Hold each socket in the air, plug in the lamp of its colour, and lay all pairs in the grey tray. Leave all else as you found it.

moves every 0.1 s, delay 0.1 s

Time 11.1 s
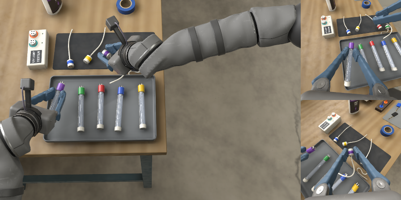C566 R467702377449573546560492580017e581633354 L435707349518567572594511467013e427682220

R515471441501464492500 L515476477512529507500
R515473440501464492500 L516478476512530507500
R513475438501464492500 L518480475512530507500
R510478438501464492500 L519482475512530507500
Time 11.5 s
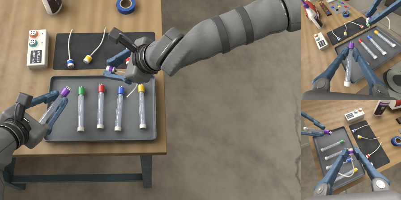C566 R472692358441577524521485597017e591622356 L440698341537558572576525440013e423677212

R502483442501466493500 L521483475512529507500
R495489450501471494500 L523484477512529507500
R491494466501480496500 L524487481511527506500
R493498483 L524490487509524505500
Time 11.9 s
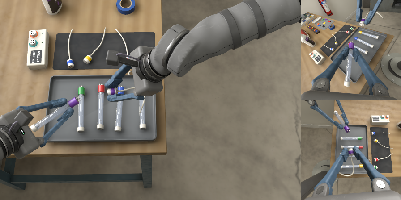C566 R474686338442582503481483597017e591615356 L447692332556553564549541423013e421672209

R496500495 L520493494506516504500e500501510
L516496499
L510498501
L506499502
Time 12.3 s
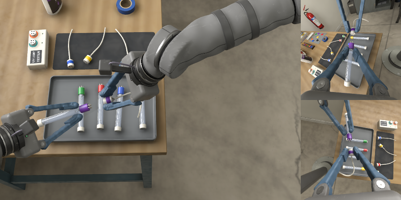C566 R472685334444583498472483595017e588614355 L454689329567550555529550418013e420672212

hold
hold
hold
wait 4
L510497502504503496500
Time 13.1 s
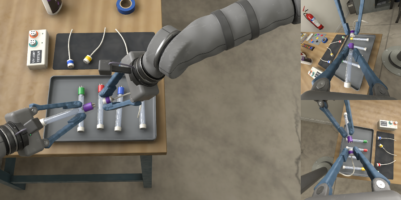C566 R472685334444583498472483595017e588614355 L455689330567550555529550418013e420672212

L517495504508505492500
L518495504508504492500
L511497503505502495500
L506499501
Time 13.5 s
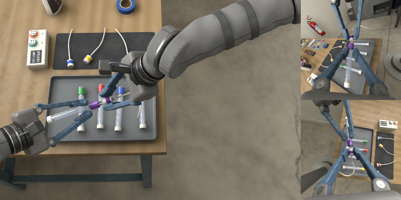C566 R472685334444583498472483595017e588614355 L460688331572543555529553420013e423676213

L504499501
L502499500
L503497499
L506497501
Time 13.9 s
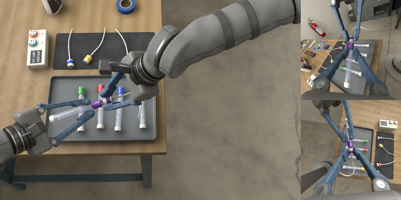C566 R472685334444583498472483595017e588614355 L461687331573541555530554421013e423677213

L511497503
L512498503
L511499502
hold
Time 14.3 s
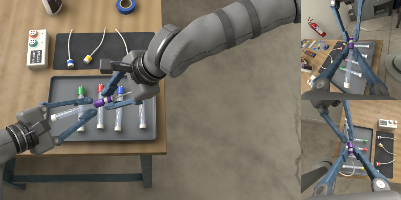C566 R472685334444583498472483595017e588614355 L463687331572541556530554421013e423677214

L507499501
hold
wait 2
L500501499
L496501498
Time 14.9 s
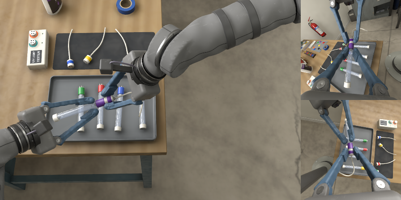C566 R472685334444583498472483595017e588614355 L463687331572541556530554421013e423677214

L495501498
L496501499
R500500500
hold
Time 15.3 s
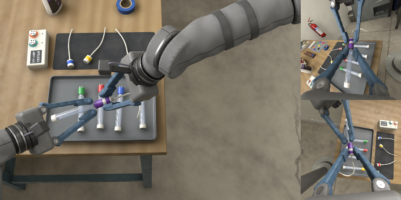C566 R471685334444583498472483595017e588614355 L462687331573540555530554421013e423677214

hold
R501500500500500500519
hold
hold
hold
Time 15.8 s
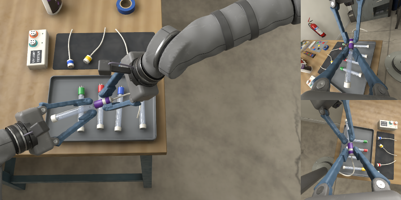C566 R471685334443582498472484595018e588615355 L462687331573540555530554421013e423677214

hold
hold
R499492500500501500500 L495502501499498499500
R497477500500504499500 L486505504497494498500
R497468506500511499500 L478509507494488496500
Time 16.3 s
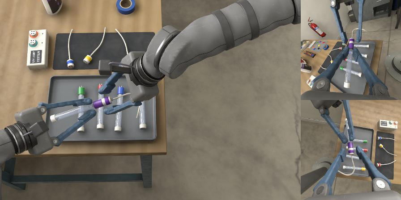C566 R472685334444583498473484595036e588614355 L462687331573541555530554421013e423677213

R499469517500521499497 L473512511491480494500
R504483530500529499500 L473515514489474493500
R507498539499533499500e493475492 L473516516487471492500e508509488
R509512543499535499500 L473518516486470492500
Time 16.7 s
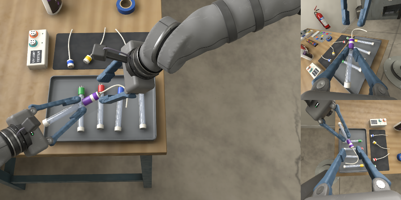C566 R471675338445583509492484598033e586605353 L454691334563542565548544424013e424678211

R510520543498536500500 L474519516486469491500
R510524541498536502500 L475521516487469491500
R511526540498536503500 L477522515487469491500
R510528539499535504500 L478524514486469491500
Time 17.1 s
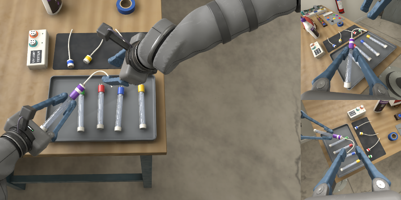C566 R475680353453584529533486593033e583601351 L445697340542549576576526441013e426681209

R510529537500535505500 L480526513486469491500e510513512
R510531536501535507500 L481527512486470491500e512516515
R510531535502535508500 L485528509487471492500e514517518
R509533534503535508500 L487527507489476493500
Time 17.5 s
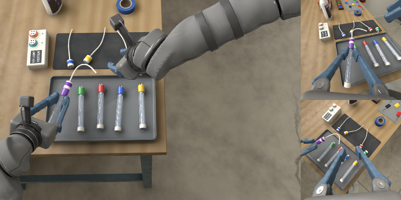C566 R478690366464582545569491572033e577605350 L438706345520558579595509469013e429685212

R508534532504535508500 L491526505492483496500
R507534529505533508500 L494525504495490497500
R506532525505531507500 L497522502
R504525517505524506500 L498516501499498500512
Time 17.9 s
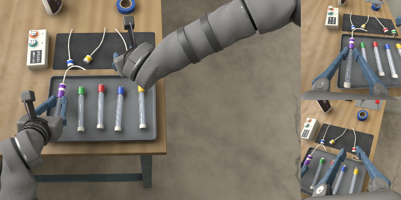C566 R481701376477578558591496542033e569613348 L434714347507565575600501490013e433689216

R502515509503514503500 L499509500
hold
hold
hold
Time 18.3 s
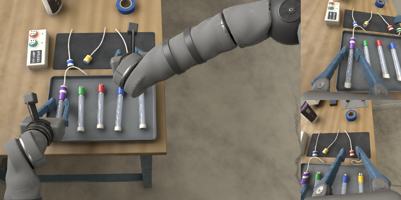C566 R482709382488574567599500517033e562619345 L433720347505566575600500493025e435691216

hold
hold
L507483495498499500500
L515467492496499500509
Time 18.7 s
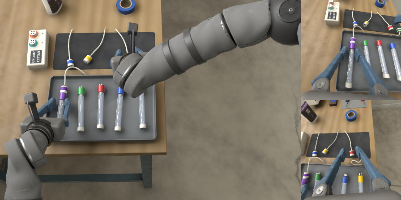C566 R482709382488574567599500517033e562619345 L434720347505566575600500493025e435691216

L532457494490497500500
L548463500485496500500e480476542
L559475509482495500500e479468560
L560488513482495500500e479458567
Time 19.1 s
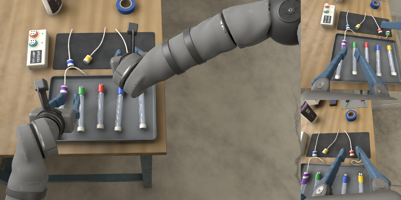C566 R482709382489574567599500517033e562619345 L445707346502575566600500497029e430685222

L548503514484495500500e484460560
L533512512488496500500e492470546
L518513507492498500500e498484527
hold
